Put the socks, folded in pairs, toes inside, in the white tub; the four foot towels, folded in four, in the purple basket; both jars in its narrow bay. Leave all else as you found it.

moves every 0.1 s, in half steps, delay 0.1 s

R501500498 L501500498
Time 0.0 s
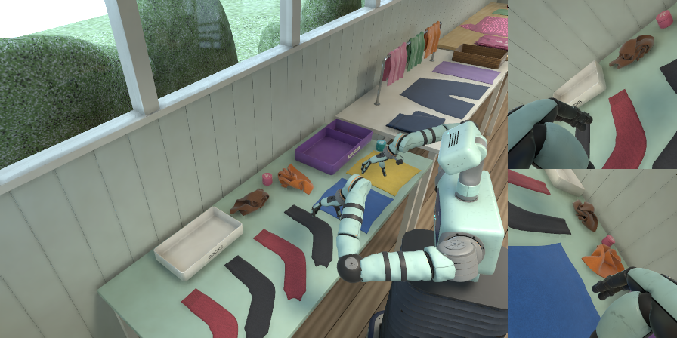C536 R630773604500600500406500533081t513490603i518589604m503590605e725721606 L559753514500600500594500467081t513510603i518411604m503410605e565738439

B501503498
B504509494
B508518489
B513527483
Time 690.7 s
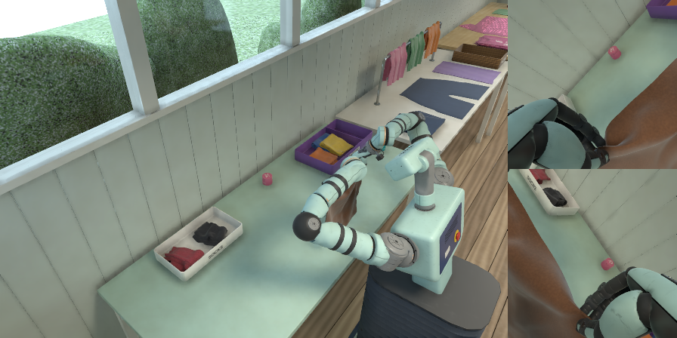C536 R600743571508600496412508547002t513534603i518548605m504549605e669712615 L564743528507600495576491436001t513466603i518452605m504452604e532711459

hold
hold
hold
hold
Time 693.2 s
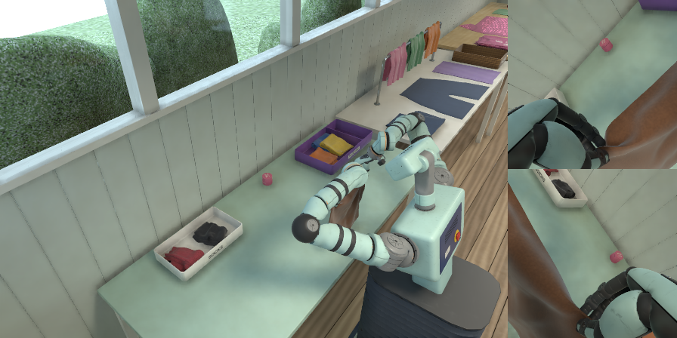C536 R603750570512599494413513547002t513534603i518548605m504549605e669713616 L566750526510599491576487436001t513466603i518452605m504452604e531713459

R470522527 L470524527503500505500
R468522527503500505500 L468524527503500505500
R468526527503500505500 L468526527505500503500
R469528525502500506500 L470526527505500503500
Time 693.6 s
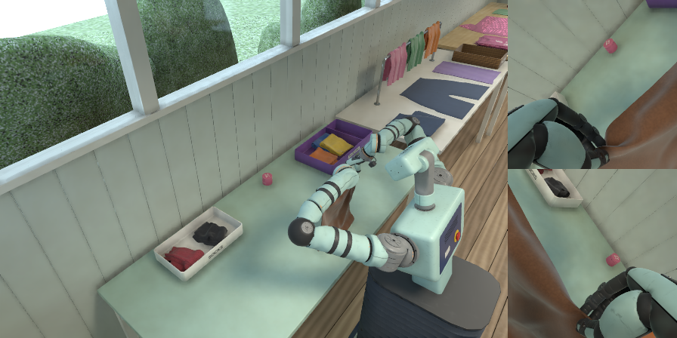C536 R596755576509600496412510547002t513534603i518548605m504549605e666720618 L559755532508599493576490436001t513466603i518452605m504452604e528719461

R471526524 L469526525503500505500
R472526526503500503500 L471528524
R472530526503500505500 L471530524503500503500
R471532524 L471530524503500503500
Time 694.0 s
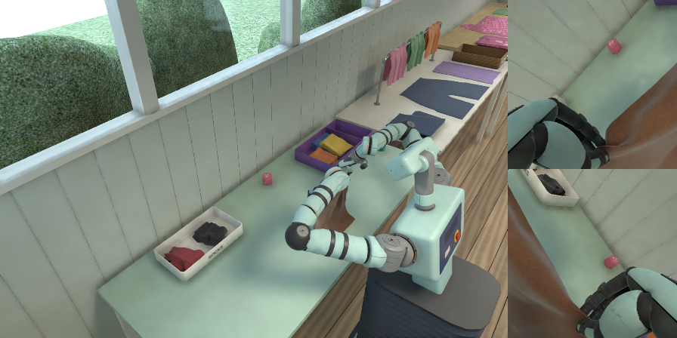C536 R588761582506600497412507547002t513534603i518548605m504549605e664726620 L551761539505600495576493436001t513466603i518452605m504452604e526727464

R471530524503500503500 L471530524503500503500
R469532525503500503500 L469532525503500503500e492546510
R469534525501500504500 L470534527503500503500
R468536527501500504500 L470538527503500503500
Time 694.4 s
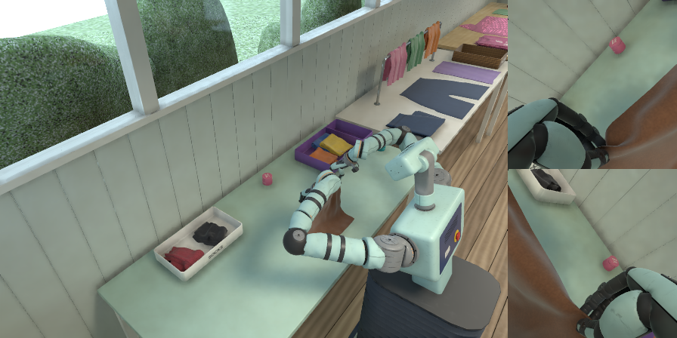C536 R581768588504600498412505547002t513534603i518548605m504549605e661733621 L544768545503600497576495435001t513466603i518452605m504452604e524735466

R468540529503500503500 L468540527503500503500
R468542529503500503500 L466542528
R466544528501500504500 L466544529503500503500
R464546530501500504500e485548498 L466544529
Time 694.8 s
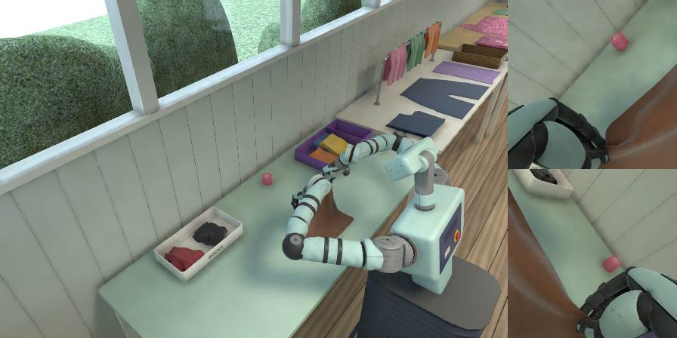C536 R573777595503600499412503547002t513534603i518548605m504549605e658741621 L536777551502600498576497435001t513466603i518452605m504452604e524744469

R466546528503500503500 L466544529
R468544527503500503500 L468544527505500503500
R470540527501500504500 L469542525
R471538524501500504500 L469540525
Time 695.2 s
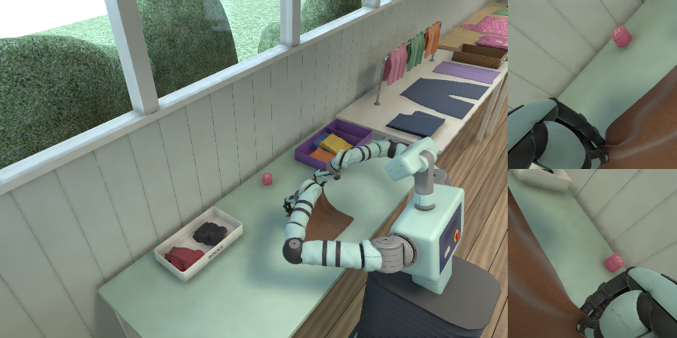C536 R566788602501600500412501547002t513534603i518548605m504549605e654750620 L528787558501600499576499435001t513466603i518452605m504452604e524753471

R471538524 L471538524503500503500
R471536524503500503500 L473536524
R473536522 L475534523
R475534521501500504500 L475534523503500503500
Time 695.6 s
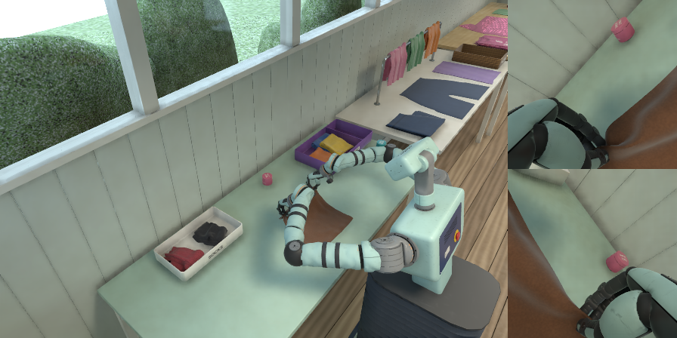C536 R559796607500600501412500547002t513534603i518548605m504549605e651757619 L522796564499600500576500436001t513466603i518452605m504452604e526760474

R476532521 L476532521
R478532518503500503500 L476532519503500503500
R478530518 L478532518
R478528518501500504500 L480528518502500501500
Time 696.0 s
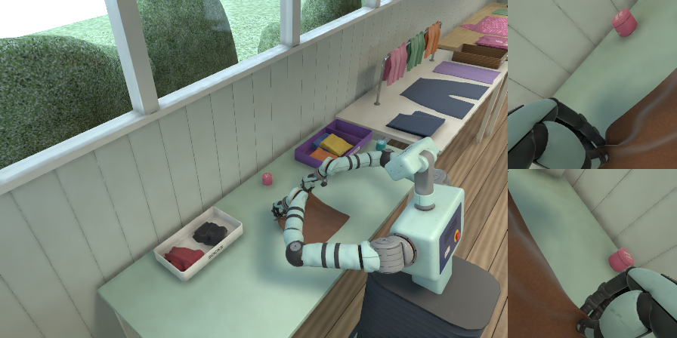C536 R553804612498600501412498547002t513534603i518548605m504549605e648762617 L516804568498600501576503436001t513466603i518452605m504452604e527764478

R480528518501500504500 L480528518503500503500
R481528515503502503500 L481528515503500503500
R485524512 L485524514
R492514508501500502500 L492514508502500501500
